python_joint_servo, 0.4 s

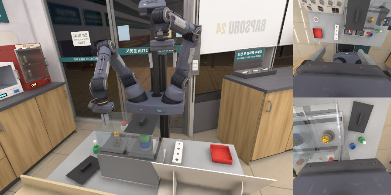R joints -15 40 -10 84 -16 60 15, 540 -169 1009, 0 0 -100, 0 -100 0, 4. L joints -26 16 3 68 -19 105 26, 425 142 1304, 0 0 -100, 0 -100 0, 108. Torso joints 575. Base. Camera 1234 288 1460, -89 -27 -37, -26 96 -7
right.servo_j([-0.254, 0.693, -0.171, 1.461, -0.280, 1.047, 0.264])
right.gripper.move(0.004)
left.servo_j([-0.459, 0.283, 0.059, 1.180, -0.334, 1.841, 0.453])
left.gripper.move(0.108)
torso.move(0.575)
base.move(0.000, 0.000, 0.000)

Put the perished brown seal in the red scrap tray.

right.servo_j([-0.289, 0.605, -0.162, 1.369, -0.270, 1.228, 0.248])
right.gripper.move(0.000)
left.servo_j([-0.492, 0.415, 0.068, 1.212, -0.328, 1.697, 0.544])
left.gripper.move(0.074)
